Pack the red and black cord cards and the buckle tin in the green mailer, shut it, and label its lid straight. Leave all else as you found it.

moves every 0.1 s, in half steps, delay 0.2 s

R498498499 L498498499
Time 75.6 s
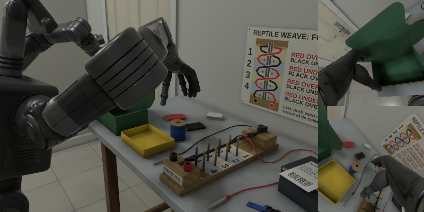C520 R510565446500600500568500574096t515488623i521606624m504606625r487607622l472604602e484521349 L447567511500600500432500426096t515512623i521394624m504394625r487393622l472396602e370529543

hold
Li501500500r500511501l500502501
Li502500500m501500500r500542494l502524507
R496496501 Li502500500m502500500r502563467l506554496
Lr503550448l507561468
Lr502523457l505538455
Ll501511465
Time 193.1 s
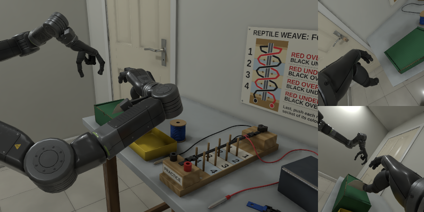C520 R472562455460557571470418549062t515507625i524584625m506584625r490540566l478539559e441576370 L428562520502600501414502450060t515491624i524416625m507416625r490460566l479461560e347536557

L525516478500498500500t500492500i500507500m500507500
L544528463500496500500t500487500i500512500m500512500
L557536452500496500500t500488500i500512500m500512500
L566542444500496500500t500497500i500502500m500502500
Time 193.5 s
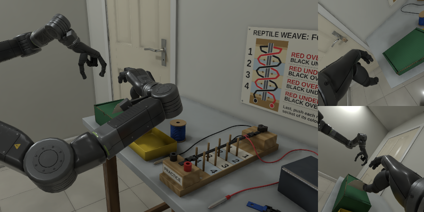C520 R471562455460557571470418549062t515507625i524584625m506584625r490540566l478539559e441576370 L431564517502600501414502449051t515486624i524420625m507420625r490460566l479461560e350537555

L568542442500496500500t501487497i499507499m499506498r500500498l500499498e572510445
L568544442501496498500t500498500i500503500m500503500r500500501l501500500e568510442
L568544444501496498500t500494499i499504499m500505499r500499500l501500500
L554542455501496498500t501485496i499509498m500509498r500499498l500500498
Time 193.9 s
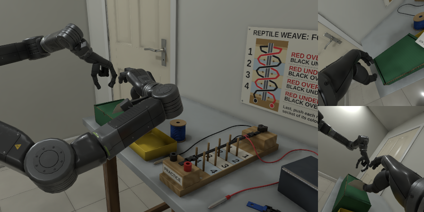C520 R472562455460557571470418549062t515507625i524584625m506584625r490540566l478539559e441576370 L445572506501600501416501447029t515474623i524429625m506429624r490460565l478461559e364539546

L541540466t500498500i500501500m500501500r499500500l500499500
Rt501500500 L519542483t500507501i501498501m500497501r500501501l500500501
L505542495t499511503r500500502
Rt500499500 L498534501
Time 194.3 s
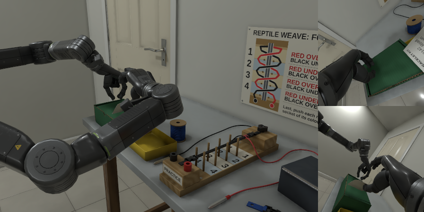C520 R472562455460557571470418549062t515507625i524584625m506584625r490540566l478539559e441576369 L456581497501600502417502445017t516467622i523434624m506435624r490460565l479460558e374543536

L495524505
L492512512
L489504526
L484504535t499500500e481500522
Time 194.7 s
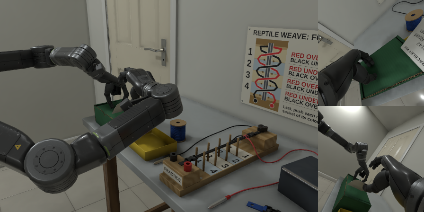C520 R472562455460557571470418549062t515507625i524584625m506584625r490540566l478539559e441576369 L456588497502600502417503445029t515475625i524432625m506431625r490460566l479461560e375547535

Rt500500499 L482506541e478498525
L482506541t498500500i499499501
L483506539499498502500t497500500
L483506537i499498501
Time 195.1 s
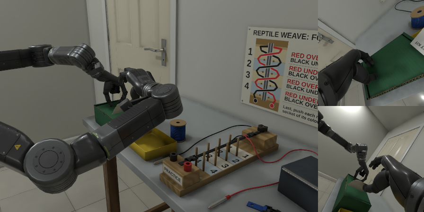C520 R471562455460557571470418549062t515507624i524584625m506584625r490540566l478539559e441576370 L454588503502600501417503445029t517476625i524432625m506431625r490460566l479461560e371547540

L484504535i500497500
Rt499500501 L487490525
L489474516
L484460520
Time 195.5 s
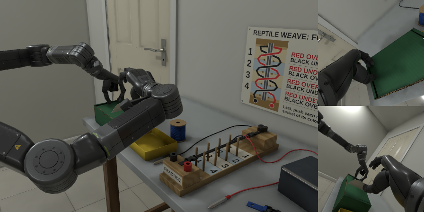C520 R472562455460557571470418549063t515507624i524584625m506584625r490540566l478539559e441576370 L451587510502600501417502444030t514476624i524431625m506431625r490460566l479461560e366547544

Rt500501500 L474456534t501500500i500501500
L462460552e457480534
L458464559
L462472554
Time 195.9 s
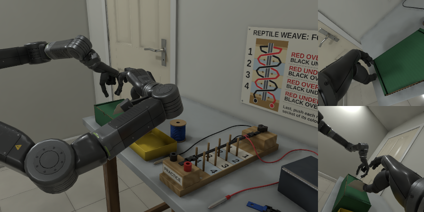C520 R472562455460557571470418549062t515507624i524584625m506584625r490540566l478539559e441576369 L448581515502600501417502444030t514476625i524430625m506431625r490460566l479461560e364545547

L470478539
L484490520
L491494508
hold
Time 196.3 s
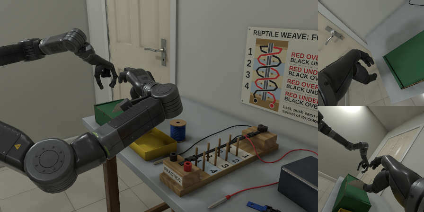C520 R471562455460557571470418549062t515508624i524584625m506584625r490540566l478539559e441576369 L441576525502600501417502444030t515476625i524431625m506431625r490460566l479461560e355542553

hold
hold
Rt501499500 Lt500502500i500497500
Lt500516502i501481500m500489501r500501505l500500501
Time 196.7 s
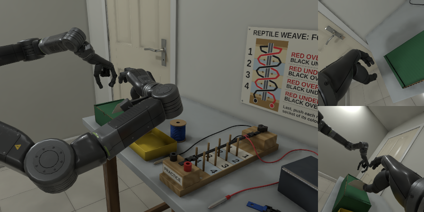C520 R472562455460557571470418549062t515508624i524584625m506584625r490540566l478539559e441576369 L441576525501600501417502444030t515476625i524431625m506431625r490460566l479461560e354542554

Lt500537497i500459493m500470498r498491529l501500515
Lt500550486i498452486m499454491r496456547l497480540
Lt498542483i497461483m498453484r494419534l492438538
L498498499t497525484i498478487r496427511l489417508
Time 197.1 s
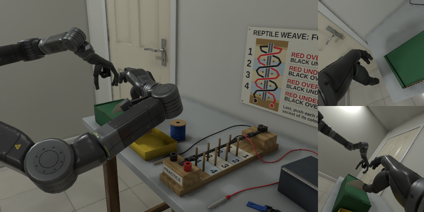C520 R472562455460557571470418549062t516507624i524584625m506584625r490540566l478539559e441576369 L441576525501600501417502444080t515501625i524401623m506410625r490457586l480462570e354542554

Lt501510492m498485491r502453490l492439487
Rt499500500 Lt502504496r503482491l499475484
Lt502502498r503491495l501491491
L503500490m500499499
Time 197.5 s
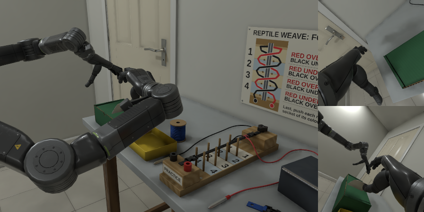C520 R472562455460557571470418549062t516507624i524584625m506584625r490540566l478539559e441576369 L441576525501600501417502444096t514535608i522371607m504371609r486375608l468381590e354542554

L512502472
L525506449500502500500
L536506431e555496460
L541508420e562494449
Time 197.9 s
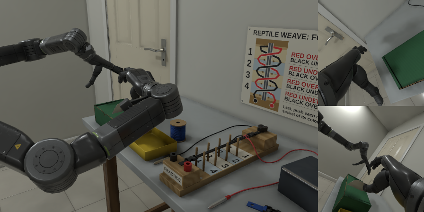C520 R471562455460557571470418549062t515507624i524584625m506584625r490540566l478539559e441576369 L444577520501600501417502444096t515536606i522370607m504370608r488369605l470376585e358542551

L542508416500500500500e561496445
L539510422498500501500
Rt500501500 L535516427
L526526445
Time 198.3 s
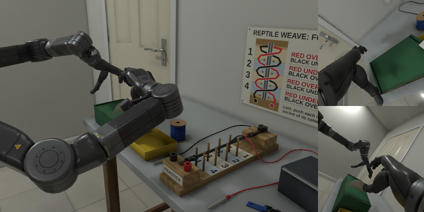C520 R472562455460557571470418549062t515507624i524584625m506584625r490540566l478539559e441576369 L453579503500600501417501445096t515536606i522370607m504370608r488369605l470376585e370541540

L513540468
L503548490
L498554499
L498552501e500524500
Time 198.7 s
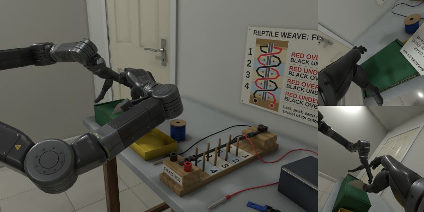C520 R472562455460557571470418549062t515507624i524584625m506584625r490540566l478539559e441576369 L457585496500600500417500445096t515536606i522370607m504370608r488369605l470376585e375544534

L498548501500502500500
L498532501
Rt501500500 L498516501
hold
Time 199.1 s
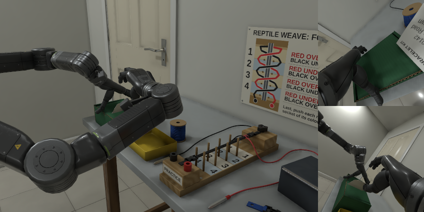C520 R472562455460557571470418549062t515507624i524584625m506584625r490540566l478539559e441576369 L457595496500600500416500445096t515537606i522370607m504370608r488369605l470376585e375549535

Li499503503m500503503r500503503l501503504
Li499505504m500505504r500506505l502505506
Li500505504m500505504
Rt500499500 Li500505504m500505504r500506505l501505505
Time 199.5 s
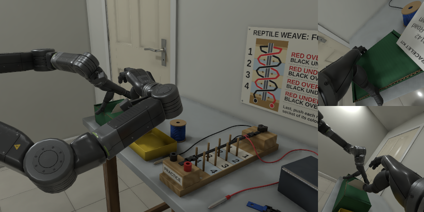C520 R471562455460557571470418549062t516507624i524584625m506584625r490540566l478539559e441576370 L457596496499600499416499445096t515537606i521372608m504371610r488371606l470378587e375550535

Rt499499500 Li500504504m500505504r500505504l501505505
Li500499500m500505504r500505504l500505504
L498506501i500499499m500505504r500506504l500505504
Li500501500m501500500r500501500l500501501
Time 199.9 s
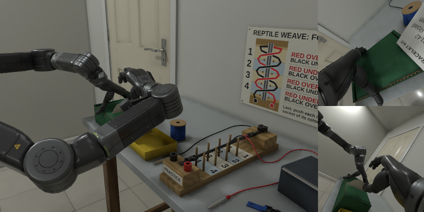C520 R471562455460557571470418549062t515507624i524584625m506584625r490540566l478539559e441576370 L457596496499600499416499445096t515537606i521376612m504378615r488378612l472384594e375550534

Lt500497503i500505503m500500499r500502501
Lt500495504i500506503m500501499
L497506503i500504503r500501501
R498498501 L494506513m500502501r500502501
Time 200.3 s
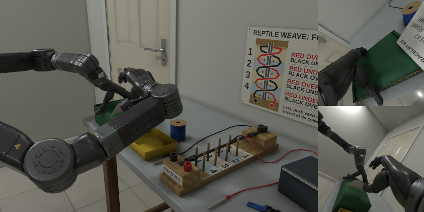C520 R471562455460557571470418549062t515507624i524584625m506584625r490540566l478539559e441576370 L457595496499600499416499446096t516536607i521377613m504378615r488379613l472386595e375550535

L489506524i500503502
Rt500501500 L486506535t499495503
L485506539502498499500t497495503
L485506539
L485506537
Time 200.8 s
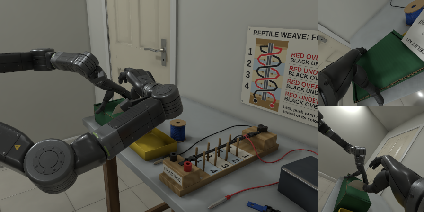C520 R472562455460557571470418549062t515507624i524584625m506584625r490540566l478539559e441576370 L456595499500600499416499445096t517537606i521377613m504379616r488380613l472386595e373550537

L486506535
L487506532501500498500t498496503i500502501
L490506522t499499501i500501500m500501500r500501500
Lt500500499i500499500m500499500r500499500
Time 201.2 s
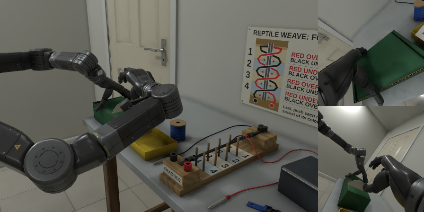C520 R471562455460557571470418549062t515507624i524584625m506584625r490540566l478539559e441576370 L454595505500600500417499445096t516537606i521377613m504379616r488380613l472386595e370551541

Lt500500499i500499499m500498499r500498499l500499499
Li500498498m500498498r500498498l500498498
Lt500499501i500498498m500497497r500497497l500497497
Li500498498
Lt499499502
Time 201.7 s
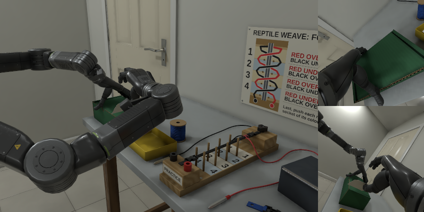C520 R471562455460557571470418549062t515507624i524584625m506584625r490540566l478539559e441576370 L453595508500600499417499445096t517538605i522376612m504377615r488378612l472386595e368551542

Ll499497497
hold
L496502505t498499501
Rt500499500 L496488505t497499501l499498498
L497470503e500480500
L499450502e502468499
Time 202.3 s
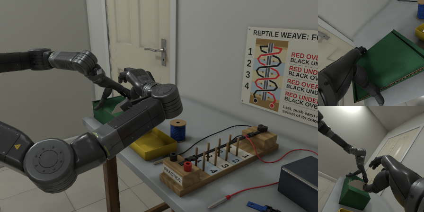C520 R471562455460557571470418549062t515507624i524584625m506584625r490540566l478539559e441576370 L453595508499600499417499445096t518537606i522374610m504375613r488376610l472385594e368551543

L496438501t500500499i500496497m500496496r500496497l499495495
L491436508m500495495r500493494l498493493
L484442520i499497498l497491490
L472456540501500498500r500497497
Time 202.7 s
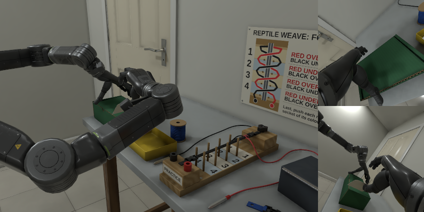C520 R472562455459557571470418549063t515507624i524584625m506584625r490540566l478539559e441576369 L452586508500600500417500445096t515536606i522372608m504373611r488373608l472383593e368544543

Rt500501500 L459472555m500499500l499496495
L452478565502500499500l499497496
L452482565e445490539
L462486554501500498500
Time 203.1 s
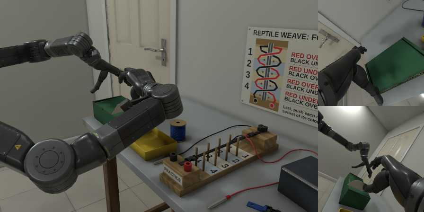C520 R472562455460557571470418549062t515507624i524584625m506584625r490540566l478539559e441576369 L448579515501600500417501445096t516536606i521370607m504370608r488369604l470378587e362543548

L472488540
L484494518
L494498507
hold
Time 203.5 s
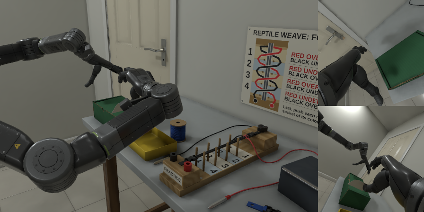C520 R471562455460557571470418549062t515507624i524584625m506584625r490540566l478539559e441576370 L440576527502600501417503445096t516536606i521370607m504370608r488369604l470377586e352541555

hold
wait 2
Lt499500501i500501501
Lt500495505i501507506m500503503r499509505l499499499
Lt501488511i502515513m501511510r499542511l501519515
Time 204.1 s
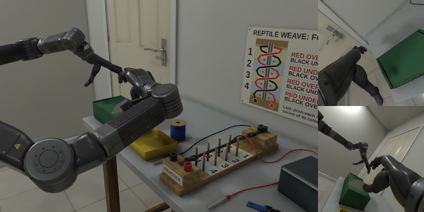C520 R471562455460557571470418549062t515507624i524584625m506584625r490540566l478539559e441576370 L440576527502600501417502445096t516536606i521370607m504370608r488369604l470377586e352541555

Lt501481514i503520514m502519514r501580489l505560516
Lt499482511i502518511m502519513r503576464l509580488
Lt501487506m501514507r502544456l507560459
Lt499494502m500507503r502512473l503524460
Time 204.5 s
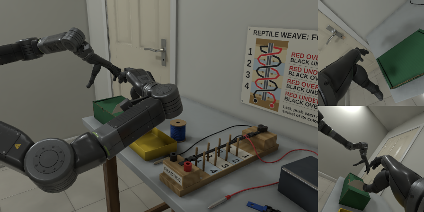C520 R472562455460557571470418549062t515507624i524584625m506584625r490540566l478539559e441576370 L440576527502600501417502445096t516525617i523383619m505380618r487416614l471402603e352541555

Rt501500500 Lt500498501l501503483
Ll500500495
Lr500500496l501500497
hold
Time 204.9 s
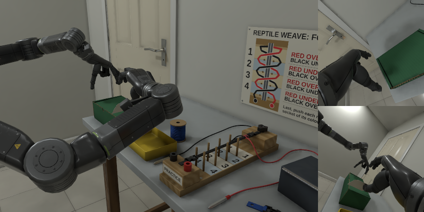C520 R471562455460557571470418549062t515507624i524584625m506584625r490540566l478539559e441576370 L440576527502600501417502445096t515513623i524394624m506394625r490460570l478461562e352541555

Ri500499500m500499500 Lt500499500i500504501m500502500
R492496512t499500500i500494500m500493500 Lt500493501i500510501m500508500
R488496528i500488500m500488500 Lt500488502i500514501m500513501
R482496547498498499500i500488500m500488500 Lt500485501i500512500m500513500
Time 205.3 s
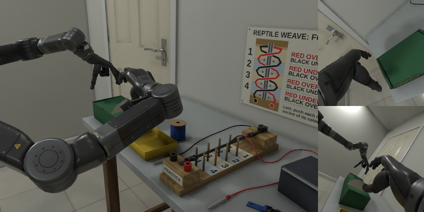C520 R472562455460557571470418549061t516507624i524584625m506584625r490540566l478539559e441576370 L440576527502600501417502445096t515512623i524397625m506395625r490460566l479461559e352541555

R479496559i500488500m500488500 Li500512500m500512500
R478494562497496497500t500502500i500493500m500494500 Li500512500m500512500
R476494562t501512500i499498499m500498499r500500499 Lt500496498i500512500m500512500
R476494562499498498500t501524497i499494497m500495496r500500497l501500498 Lt500491500i500512500m500512500
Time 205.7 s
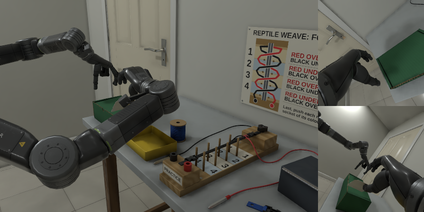C520 R468562465459558570469419549046t515507624i524569626m506568625r490540566l478539559e442577377 L440576527502600501417502445068t515496625i524414625m506411625r490460566l479461559e352541555

R476496562498498499500t502534493i498489496m499490495e507494541 Lt500488500i500511500m500512500
R478494562498498499500t502527493r500500497l501501497e507490541 Lt500488500i500505500m500505500
R478494562499498498500t502522492i499485496m499486496r500500497 Lt500489500i500504500m500505500
R478496562499498498500t501513495i499487497m500487497l500500498 Lt499500500m500501500
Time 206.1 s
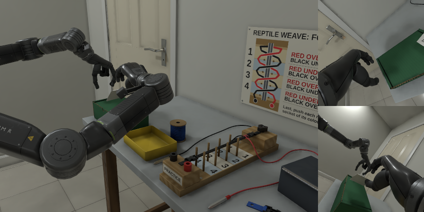C520 R464561477458560568467420550009t516536620i522560622m506560621r490540563l479539557e443575385 L440576527502600501417502445043t515486624i524429626m506427625r490460566l479461559e352542555

R478494564499498498500t501510496i499488497m500489498r500500497l500500498 Lt500492499i499507499m500507499r500500498l500499499
R478496564496498499500i498488497m500491498l500500498 Lt500498500i500501500m501502500r500500499l500499500
R478494562496498499500t500507498i499490498m500494499r499500497l500501498 Lt500496500i500499500r500501500l500500501
R481494553499498498500t499502500i499493499m500497500l500501498 Li501496500r500500501
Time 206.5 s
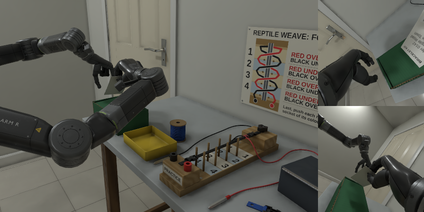C520 R461561488457561567466421551000t517543619i523554623m506552621r491540560l479540555e443575392 L440576527502600501417502445034t515480624i523432625m506430625r490460566l479461559e352542555

R484496543t498497502i500497500m500499501r500501498l500501498 Li500498500m500499500
R488498528t498495502i500499500m500501501l500501498 Lt500499500
R493498510500500500500t498493502i500501500r500501499
R498496499t499493502i500502501m500502501r499502500
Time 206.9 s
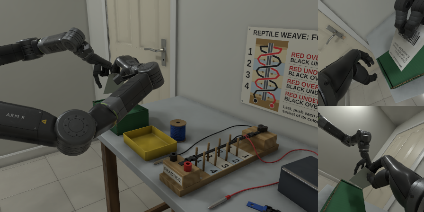C520 R457560500457563565464422551000t517540621i523551624m506551623r490540557l478541552e443572402 L440576527502600501417502445031t515477624i524431625m507431625r490460566l479461560e352542555

Rt499492503i501506502m500506502r500500504l501499504
Rt499497502i501510501m500510501r500499509l501497508
Rt500499501m500508501
hold
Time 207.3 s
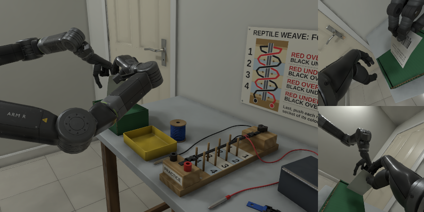C520 R457560501457563565464422551007t515532624i523554625m506554624r490542558l478541552e443572403 L440576527502600501417502445031t515476624i523430625m507431625r490460566l479461560e352542555

Rr500500502
Rl500500501
hold
R499500498502500501500t500501500
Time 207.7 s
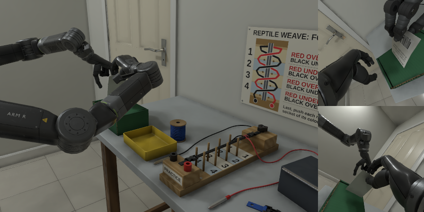C520 R457560501457563565464422551016t515530625i524562625m506562625r490540565l479539559e443572403 L440576527502600501417502445031t515476624i523430625m507431625r490460566l479461560e352542555

R499508498509498505500
R499518496520496510500
R499526496527494514500t499501500
R500528494531494515500
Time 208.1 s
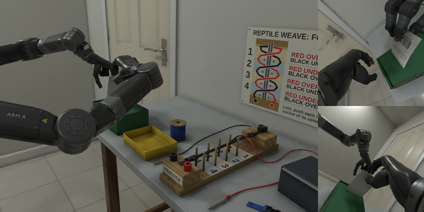C520 R457561501456561566465420549016t515531625i524562625m506562625r490540566l479539560e442573403 L440576527502600501417502445031t515476624i523430625m507431625r490460566l479461560e352542555

R499528496523496513500
R499526498514498508500
R499520496504498501500
R503522488t500499500 L499498496
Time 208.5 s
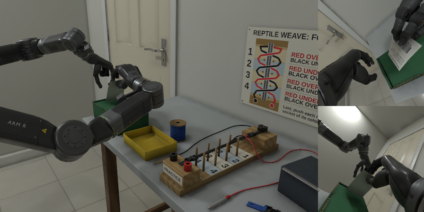C520 R457567501448542575472409531015t514532625i524562625m506562625r490540566l479539560e438583407 L440576527502600501417502445031t515476624i523430625m507431625r490460566l479461560e352542555

R512522480495500496500 L509504482
R513526477493500496500 L519512468
R512530480488500492500t501500500 L530518454500498500500
R508534486484500489500 L534520447
